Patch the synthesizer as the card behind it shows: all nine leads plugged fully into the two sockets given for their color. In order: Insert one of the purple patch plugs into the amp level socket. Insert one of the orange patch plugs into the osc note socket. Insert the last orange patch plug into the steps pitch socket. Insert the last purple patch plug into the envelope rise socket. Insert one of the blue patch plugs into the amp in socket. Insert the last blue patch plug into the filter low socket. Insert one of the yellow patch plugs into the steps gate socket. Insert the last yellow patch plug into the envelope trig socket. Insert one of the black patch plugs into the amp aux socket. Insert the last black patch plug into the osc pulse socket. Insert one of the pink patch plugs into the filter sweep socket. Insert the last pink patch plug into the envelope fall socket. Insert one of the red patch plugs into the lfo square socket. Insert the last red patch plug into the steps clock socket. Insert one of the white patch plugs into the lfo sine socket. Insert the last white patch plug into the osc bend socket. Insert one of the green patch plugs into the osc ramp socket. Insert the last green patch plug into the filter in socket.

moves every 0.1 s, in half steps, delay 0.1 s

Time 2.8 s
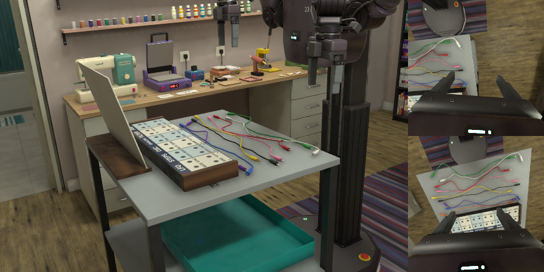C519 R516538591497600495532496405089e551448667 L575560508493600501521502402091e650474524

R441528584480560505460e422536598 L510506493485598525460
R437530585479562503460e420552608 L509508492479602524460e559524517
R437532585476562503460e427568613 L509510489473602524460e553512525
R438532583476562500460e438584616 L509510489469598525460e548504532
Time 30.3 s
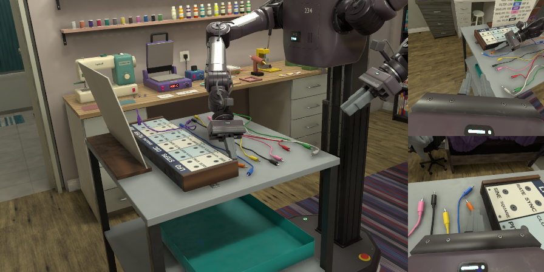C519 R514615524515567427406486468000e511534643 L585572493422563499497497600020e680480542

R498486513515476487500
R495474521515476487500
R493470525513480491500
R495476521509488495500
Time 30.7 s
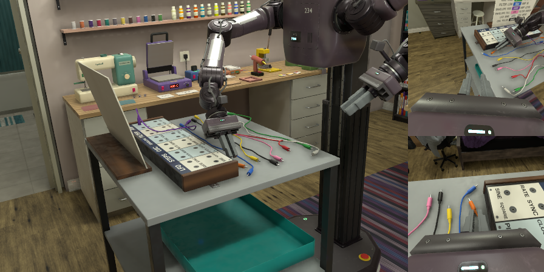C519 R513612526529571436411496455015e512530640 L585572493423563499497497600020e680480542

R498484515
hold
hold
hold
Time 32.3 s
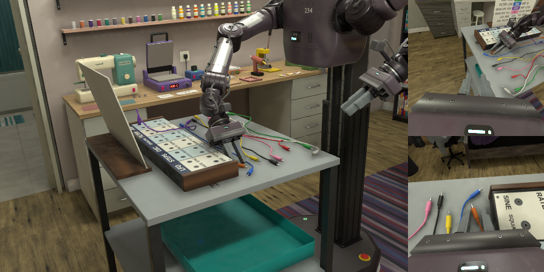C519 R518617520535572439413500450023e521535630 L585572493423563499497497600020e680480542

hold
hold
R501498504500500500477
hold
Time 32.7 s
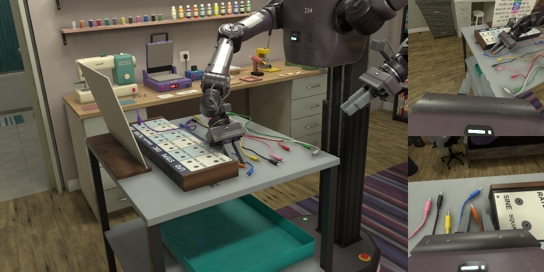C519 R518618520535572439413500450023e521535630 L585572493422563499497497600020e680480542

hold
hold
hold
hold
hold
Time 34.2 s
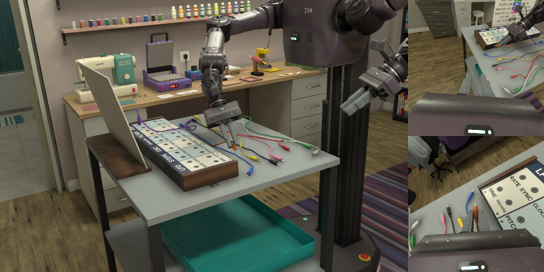C519 R514603527523576439403524494010e510527641 L585572494422563500497497600020e680480542

R486444535519594456500e484500533
R485448538513596455500e487506528
R485450540510596458500e490506525
R486456547506596459500e490506525
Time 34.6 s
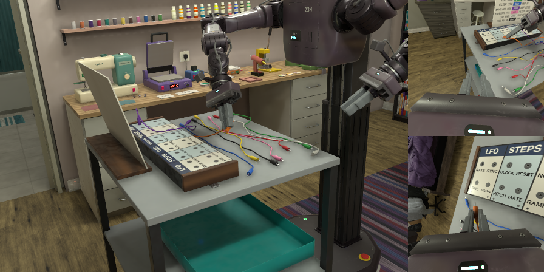C519 R510589535503581441445551566010e505526652 L585572493422563500497497600020e679479541

R483462553501598459500
R480474556495598462500
R473486554490598463500
R457492539485600462500
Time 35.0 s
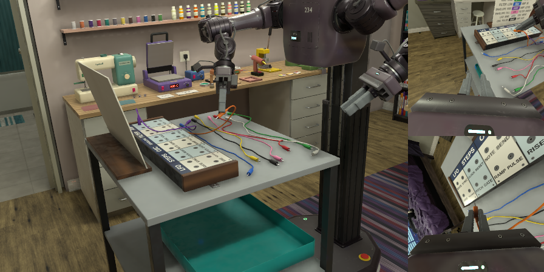C519 R506582546484582445519557580010e504531659 L585572494422563500497497600020e679480542

R442496523480598464500
R437498506476598465500
R437498493472598469500
R438498486467596470500
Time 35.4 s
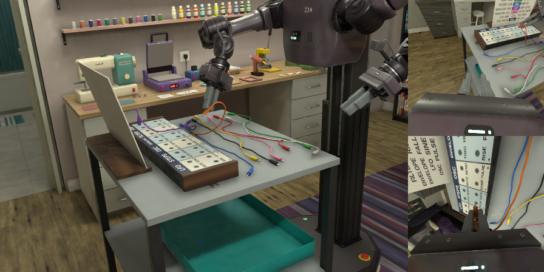C519 R493581549466580451580552531010e506536656 L585572494423563499497497600020e679480542

R440498482462594473500
R440498482457594474500e522516461
R440498482454592477500
R443506482453584481500
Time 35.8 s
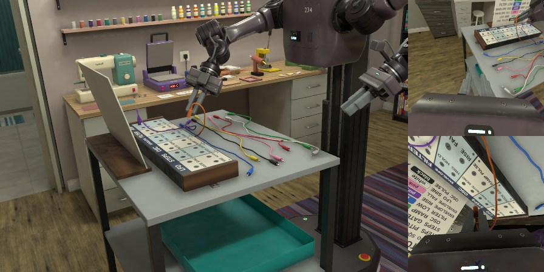C519 R481582545452577458587535464011e509540650 L585572493423563499497497600020e679480542

R446518482454576485500
R455532487464556490500
R468544491476536495500
R482548495486518499500
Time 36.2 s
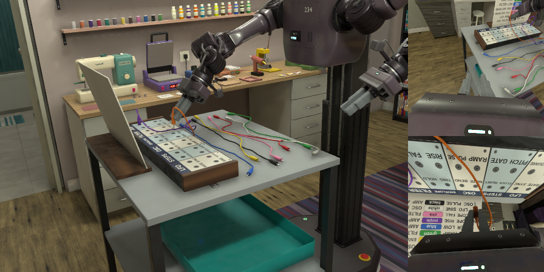C519 R468587541438571466551504414011e514546645 L585572493423563499497497600020e679480542

R494544500
R500536503497500500500
R500528503
R501516501
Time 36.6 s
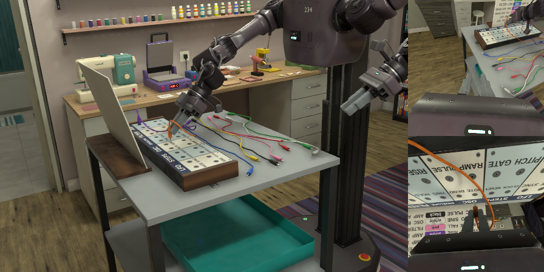C519 R466596540437570466547500412011e515548645 L585572494423563499497497600020e679479542

R504508502
R503502503
hold
hold
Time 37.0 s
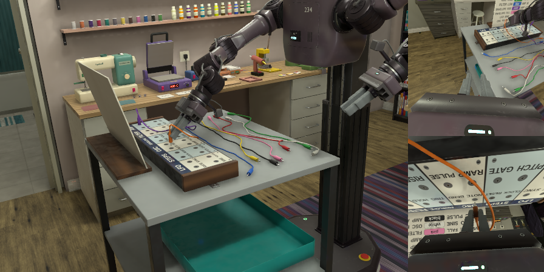C519 R466599540437570466547499412011e515548645 L585572493422563499497497600020e679480542

R500500503
R500502503
R501506501e502492490
R503508503
R501508504
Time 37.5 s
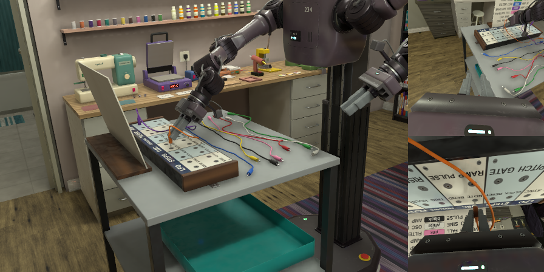C519 R466600540437570466547500412011e515548644 L585572494422563499497497600020e679479542

R500510503
R500510503
R501512504
R501516504
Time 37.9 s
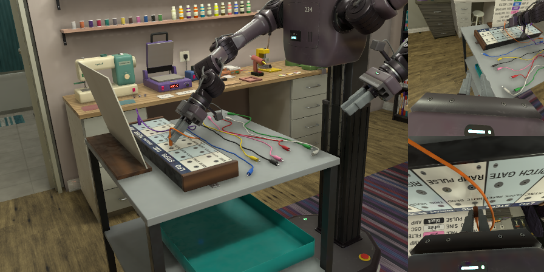C519 R466602540437569466547499412011e515548644 L585572494422563499497497600020e679479542

R501518504
R501520504
R503522506
R503526506
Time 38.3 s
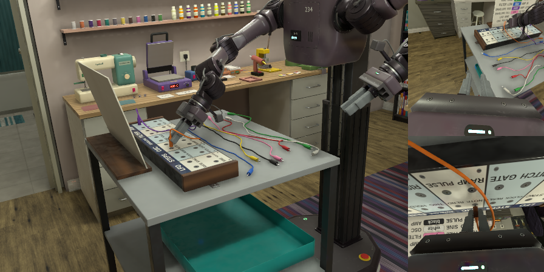C519 R466603540436569466547499412011e516548644 L585572494422563499497497600020e679480541

R503530506
R503534506
R504538507
R504542507
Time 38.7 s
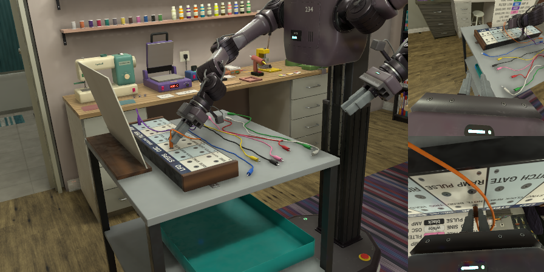C519 R466603540435567465546499411011e516549645 L585572494422563499497497600020e679480541

R505546506
R505550506 L497500500
R507552507
R507554507
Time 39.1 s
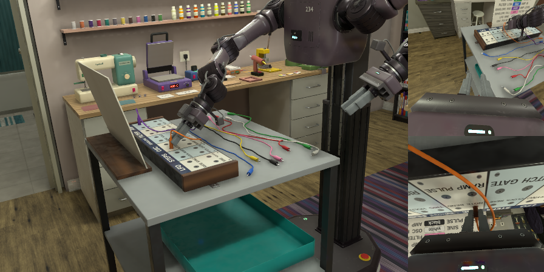C519 R466604540434566465546498411010e516549645 L585572494422563499497497600020e679480541

R497502500500500500500
hold
hold
hold
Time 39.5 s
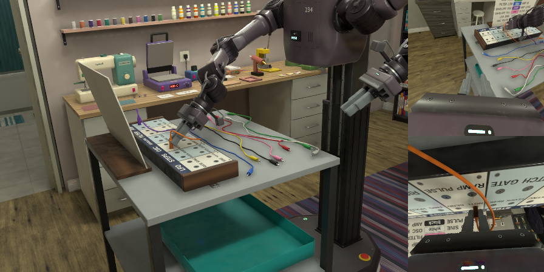C519 R466604540434567466545499411010e516550645 L585573493423563500497497600020e679480541

hold
hold
R499500499
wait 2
R500498503500500500500
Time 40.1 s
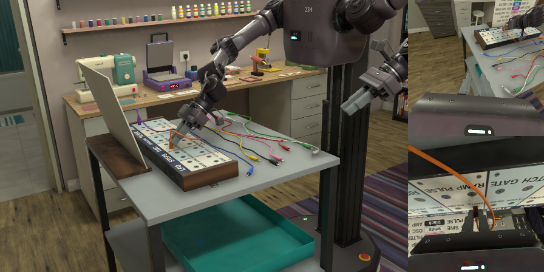C519 R466604540434567465545499411010e516550645 L585572494422563499497497600020e679480541

hold
hold
hold
R501498504
hold
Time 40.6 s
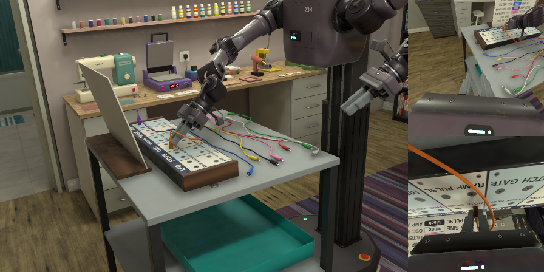C519 R466604540434567466545499411010e516550645 L585572493422563499497497600020e679480542

hold
hold
R501498504500500500512
hold
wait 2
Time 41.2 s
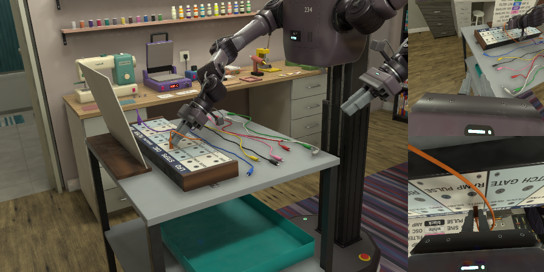C519 R466604540434567465546499411010e516550646 L585572493422563499497497600020e679479542

hold
hold
R501498501 L498500504
L491500511499504499500
L484498518497506497500
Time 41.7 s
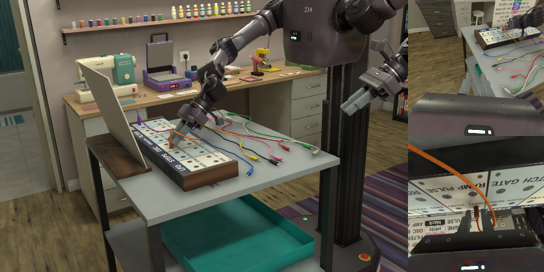C519 R466604540434567466545499411022e516550646 L584572494423563500497497600020e679480541

Re496484493 L488498514
R503498503497500500500e492470488
Re491460484
R501494504500500500500e495466483 L494498508500504500500
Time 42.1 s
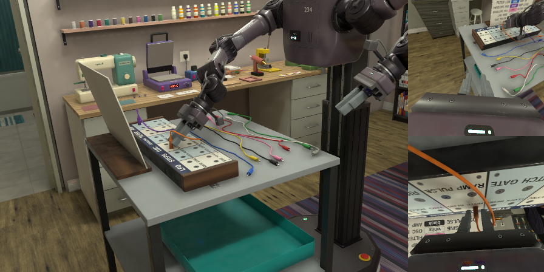C519 R466604540434566465546498411022e514545644 L582572496423564501500498600020e679479541

R505492506e498482491 L460500534496514496500
R514484509 L425500563490524492500
R532468520 L400500583489530491500
R548450529500498500500 L391500591489532491500
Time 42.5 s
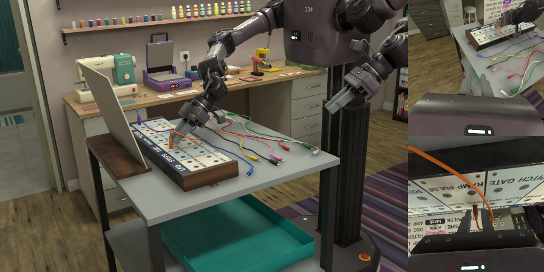C519 R469602541434567465546498411022e512543646 L571573504426567508513502599020e674482533

R555444534504494502500 L401500585490530492500
R555444534508492503500e495506515 L416498574492526494500
R550448531508490503500e497502508 L428498560493522495500
R531466526508490503500 L453498540496516498500
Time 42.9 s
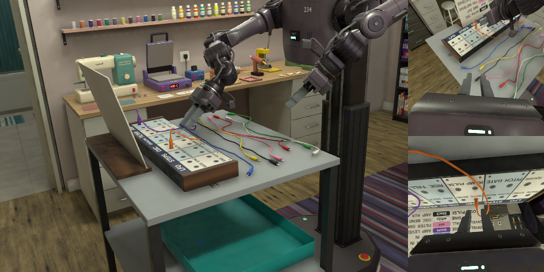C519 R480590548435567464550502414022e510544652 L549573522434572519534507594020e664496519

R513482520508490503500 L473496524497508500500
R509488519510490502500 L481496520497506500500
R509488519508490503500 L481496517497506500500e484586477
R509488519508490503500 L481498515499506499500e480644478
